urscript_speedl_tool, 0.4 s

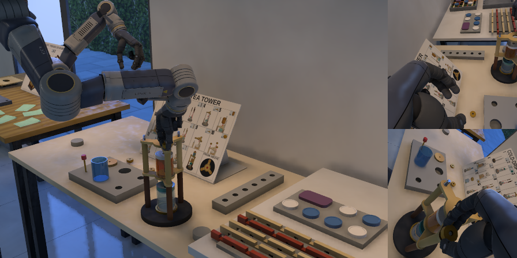R -88 505 1252, 0 100 0, -36 0 93, 19, tips 15 30 124, 24 62 126, 6 65 126, -10 41 58, -21 40 53. L -248 376 1695, -11 91 -41, -96 0 27, 32, tips 15 -24 124, 24 -70 125, 6 -70 125, -10 -40 66, -21 -39 60. Base. Camera 772, -1 35 94, 100 2 0

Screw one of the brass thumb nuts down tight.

speedl(in_tool([-0.002, 0.001, 0.000, 0.01, 0.00, 1.92]), a=5) # right
rq_move(245) # right
set_thumb([0.000, 0.000, 0.000]) # right
set_index([0.000, 0.000, 0.000]) # right
set_middle([0.000, 0.000, 0.000]) # right
set_ring([0.000, 0.000, 0.000]) # right
set_little([-0.001, 0.002, -0.002]) # right
speedl(in_tool([0.000, 0.000, 0.000, 0.00, 0.00, 0.00]), a=5) # left
rq_move(170) # left
set_thumb([0.000, 0.000, 0.000]) # left
set_index([0.000, 0.000, 0.000]) # left
set_middle([0.000, 0.000, 0.000]) # left
set_ring([0.000, 0.000, 0.000]) # left
set_little([0.000, 0.000, 0.000]) # left
set_base([0.000, 0.000, 0.000])
